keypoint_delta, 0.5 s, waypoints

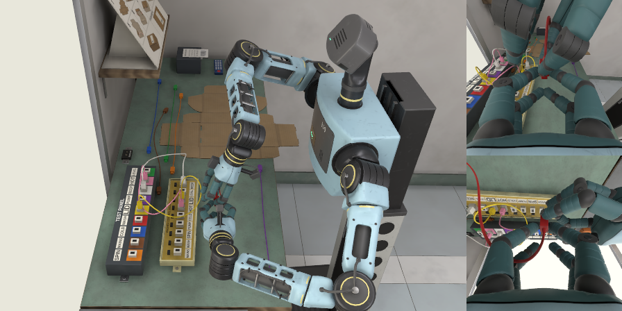R -27 955 974, -42 91 -7, 11 -3 -99, 15, tips 18 -16 131, 19 15 131, -19 15 131, -19 -15 131. L -10 997 962, -10 21 97, 99 0 10, 10, tips 18 13 131, 19 -13 131, -19 -7 129, -19 5 129. Base. Camera 1173, 2 64 77, 100 -4 0

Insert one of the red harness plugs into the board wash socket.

R500502500501499484498499515t500516494i500477489m500477490r500523489 L500500500490500499509500501t500496498i499507497m500502499r500496499 B500500500
